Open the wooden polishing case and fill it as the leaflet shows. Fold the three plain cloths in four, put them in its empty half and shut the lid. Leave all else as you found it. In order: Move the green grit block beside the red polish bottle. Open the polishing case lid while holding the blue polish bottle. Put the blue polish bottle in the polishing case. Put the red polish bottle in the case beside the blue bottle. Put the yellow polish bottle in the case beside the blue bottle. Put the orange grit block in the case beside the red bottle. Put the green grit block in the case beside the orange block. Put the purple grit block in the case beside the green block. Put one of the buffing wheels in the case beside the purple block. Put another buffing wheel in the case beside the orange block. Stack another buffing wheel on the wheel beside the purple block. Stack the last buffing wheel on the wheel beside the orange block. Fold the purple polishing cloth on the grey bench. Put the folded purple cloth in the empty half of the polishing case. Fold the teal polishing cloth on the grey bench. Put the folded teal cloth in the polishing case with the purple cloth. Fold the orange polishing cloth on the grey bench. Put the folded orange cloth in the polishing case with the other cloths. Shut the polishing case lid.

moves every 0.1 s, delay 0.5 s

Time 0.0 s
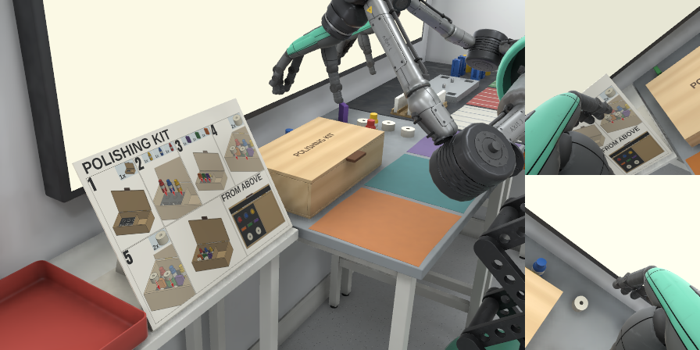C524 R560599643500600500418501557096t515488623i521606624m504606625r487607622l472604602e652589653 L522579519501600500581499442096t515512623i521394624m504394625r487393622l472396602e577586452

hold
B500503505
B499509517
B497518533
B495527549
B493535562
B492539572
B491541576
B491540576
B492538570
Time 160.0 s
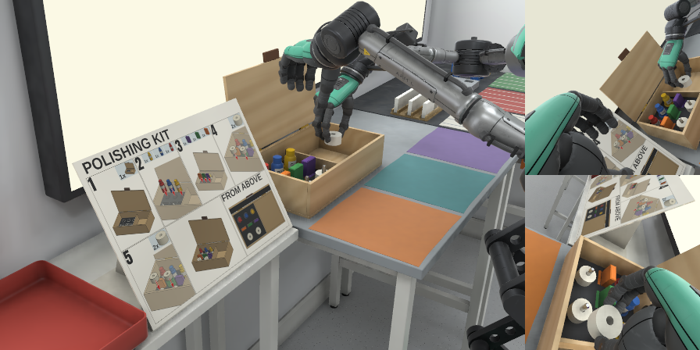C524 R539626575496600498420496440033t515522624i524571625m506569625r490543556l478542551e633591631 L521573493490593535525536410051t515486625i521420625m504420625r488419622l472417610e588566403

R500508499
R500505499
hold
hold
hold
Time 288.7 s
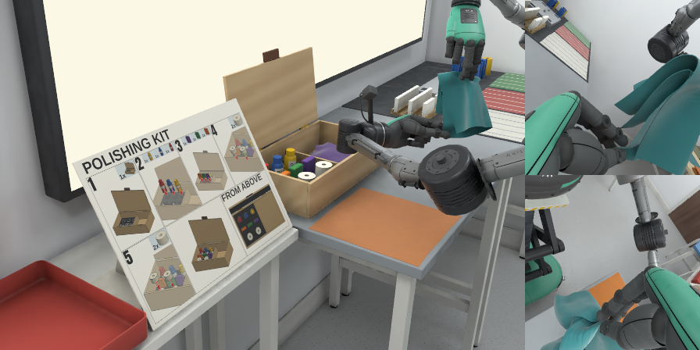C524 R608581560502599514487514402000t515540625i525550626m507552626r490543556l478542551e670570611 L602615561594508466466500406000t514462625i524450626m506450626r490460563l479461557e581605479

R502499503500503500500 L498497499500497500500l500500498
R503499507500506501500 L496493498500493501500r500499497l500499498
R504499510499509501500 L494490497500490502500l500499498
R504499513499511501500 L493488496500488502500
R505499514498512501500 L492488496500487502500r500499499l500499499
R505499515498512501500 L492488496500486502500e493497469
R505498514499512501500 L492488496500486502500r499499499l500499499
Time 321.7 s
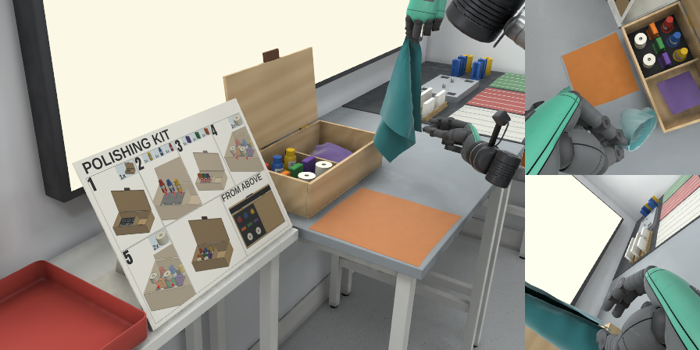C524 R597618578418500558558499582021t515529624i524565625m506565625r490540566l479539559e698642550 L584565583513580559535441572000t514459624i524452625m506451625r490457556l478458551e587534492

Re497499507
hold
hold
Rt500503500i500498500m500498500
Rt500505500i500495500m500496500
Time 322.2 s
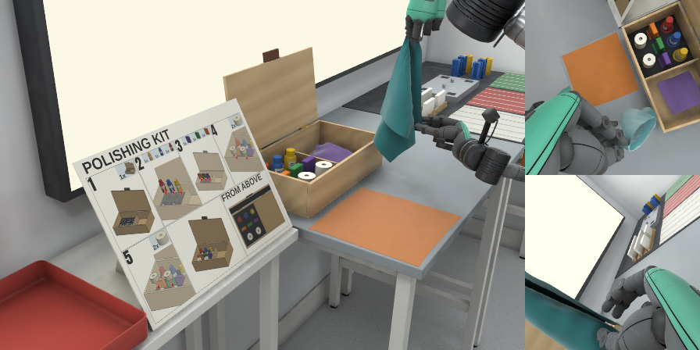C524 R594618580418500558558499582019t515530624i524564625m506564625r490540566l479539559e695642552 L584565583513580559535441572000t514459624i524452625m506451625r490457556l478458551e587534492

Rm500496500
Rt500505500i500495500m500496500
Rt500504500i500495500m500496500
Rt500504500i500495500m500496500
Rt500505500i500495500m500495500
Rt500505500i500495500m500495500
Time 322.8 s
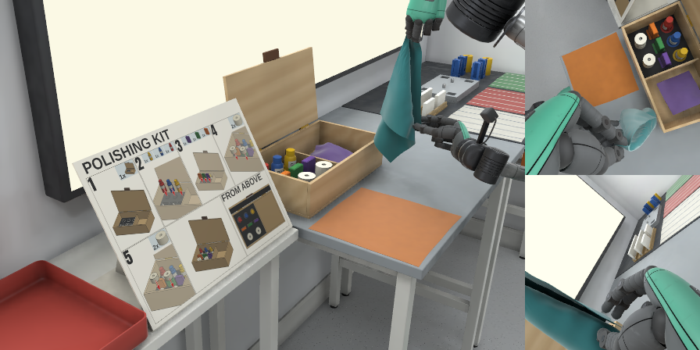C524 R594618581418500558558499582012t515533624i524560625m506561625r490540566l479539559e695642553 L584565583513580559535441572000t514459624i524452625m506451625r490457556l478458551e587534492

Rt500505500i500495500m500495500
Rt500506500i500494499m500495500
Rt500506500i500494499m500495500
Rm500494499
Rt500505498i499497499m500497498
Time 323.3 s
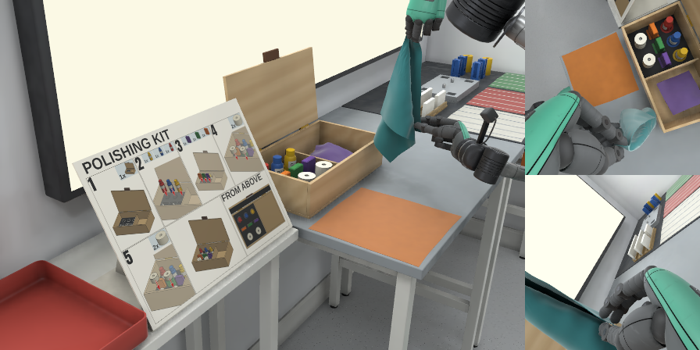C524 R594618581418500558558499582000t515540625i524553626m506555625r490540566l479539559e695642553 L584565583513580559535441572000t514459624i524452625m506451625r490457556l478458551e587534492

Rt501513496i498494498m499493497r500500498l500500499
Rt501516495i497494497m499492496r500500497l500500497
hold
Rr500500497
Rr500500497l501501497
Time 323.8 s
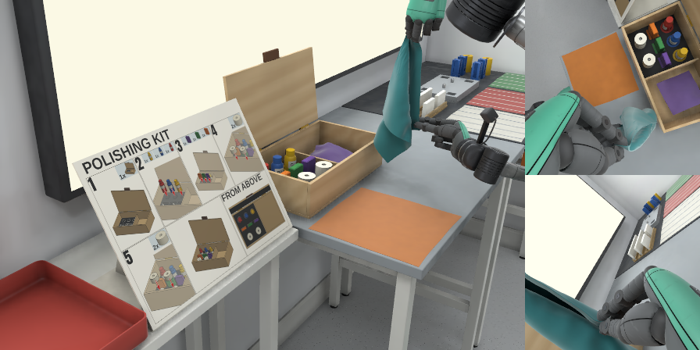C524 R594618581418500558558499582000t515540626i525549625m507552627r490540566l479539559e695642553 L584565583513580559535441572000t514459624i524452625m506451625r490457556l478458551e587534492

hold
Rr500500497
Rr500500497l500500498
Rl500500498
Rr499501497l500500498
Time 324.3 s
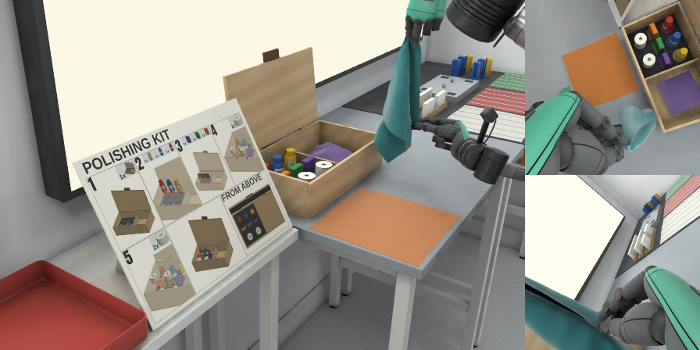C524 R594618581418500558558499582000t515542626i524550625m506551626r490540562l479539556e695642553 L584565583513580559535441572000t514459624i524452625m506451625r490457556l478458551e587534492

Rl500501498
hold
Rr500501499l500501499
Rr500502499l500501499
hold
